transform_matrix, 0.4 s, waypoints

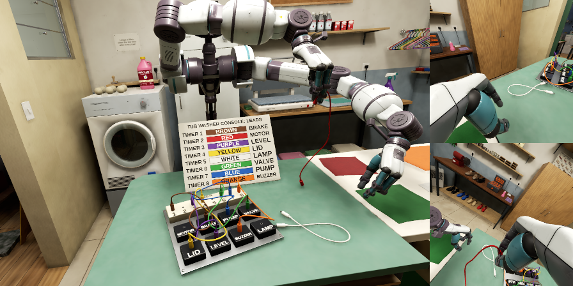R 716 284 388, 0 4 -100, 100 -1 0, 0, tips 23 45 154, 25 72 155, 8 56 78. L 824 422 86, -17 -46 -87, -94 34 0, 18, tips 21 -31 153, 22 -85 155, 9 -54 93. Base. Camera 1442 -127 536, -93 8 -35, 11 99 -7
right matrix: 0.010 1.000 -0.003 0.716 0.999 -0.010 0.036 0.284 0.036 -0.003 -0.999 0.388; gripper: 0.000; thumb: 0.023 0.045 0.154; index: 0.025 0.072 0.155; middle: 0.008 0.056 0.078
left matrix: -0.300 -0.939 -0.166 0.824 -0.817 0.343 -0.464 0.422 0.492 -0.003 -0.870 0.086; gripper: 0.018; thumb: 0.021 -0.031 0.153; index: 0.022 -0.085 0.155; middle: 0.009 -0.054 0.093
base: 0.000 0.000 0.000

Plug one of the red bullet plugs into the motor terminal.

right matrix: 0.010 1.000 -0.002 0.716 0.999 -0.010 0.036 0.284 0.036 -0.003 -0.999 0.388; thumb: 0.026 0.065 0.147; index: 0.028 0.051 0.147
left index: 0.022 -0.086 0.154; middle: 0.009 -0.054 0.092
